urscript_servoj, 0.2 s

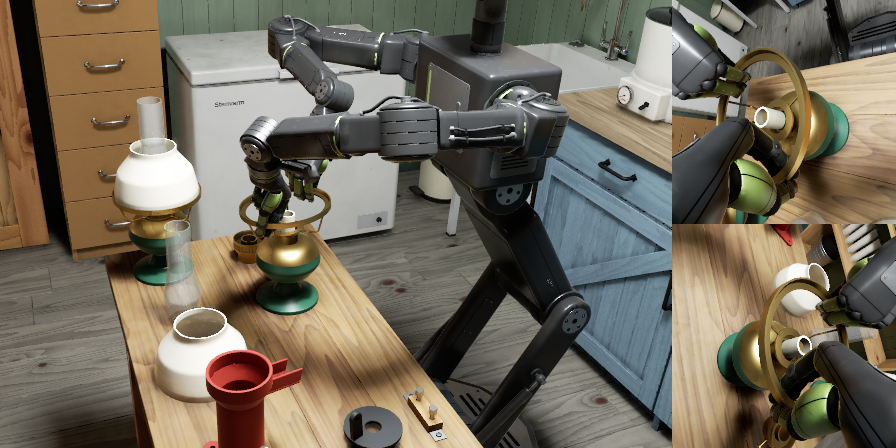R joints 94 40 -101 134 -119 77 -125, 356 -103 214, -6 -30 -95, 76 60 -24, 0, tips 14 37 124, 23 48 124, 6 48 123, -10 43 56, -22 42 51. L joints 102 17 -113 81 -53 59 88, 491 9 212, 34 3 -94, 69 67 27, 0, tips 14 -38 124, 23 -49 125, 6 -46 124, -10 -43 56, -22 -42 51. Torso joints 458. Base. Camera 879 1259 939, -35 -81 -48, -92 38 4
servoj([1.6483, 0.7003, -1.7646, 2.3457, -2.0789, 1.3490, -2.1738]) # right
rq_move(255) # right
set_thumb([0.014, 0.037, 0.124]) # right
set_index([0.023, 0.048, 0.124]) # right
set_middle([0.006, 0.048, 0.123]) # right
set_ring([-0.010, 0.043, 0.056]) # right
set_little([-0.022, 0.042, 0.051]) # right
servoj([1.7735, 0.2982, -1.9754, 1.4113, -0.9293, 1.0322, 1.5446]) # left
rq_move(255) # left
set_thumb([0.014, -0.038, 0.124]) # left
set_index([0.023, -0.049, 0.125]) # left
set_middle([0.006, -0.046, 0.124]) # left
set_ring([-0.010, -0.043, 0.056]) # left
set_little([-0.022, -0.042, 0.051]) # left
set_torso([0.458])
set_base([0.000, 0.000, 0.0000])

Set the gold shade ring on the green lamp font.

servoj([1.6456, 0.6991, -1.7657, 2.3383, -2.0819, 1.3449, -2.1775]) # right
set_thumb([0.014, 0.048, 0.120]) # right
set_index([0.022, 0.046, 0.123]) # right
set_middle([0.006, 0.046, 0.123]) # right
set_little([-0.021, 0.041, 0.051]) # right
servoj([1.7710, 0.2945, -1.9765, 1.4144, -0.9304, 1.0269, 1.5475]) # left
set_thumb([0.012, -0.050, 0.120]) # left
set_index([0.023, -0.048, 0.124]) # left
set_middle([0.006, -0.042, 0.122]) # left
set_ring([-0.010, -0.042, 0.056]) # left
set_little([-0.021, -0.041, 0.051]) # left
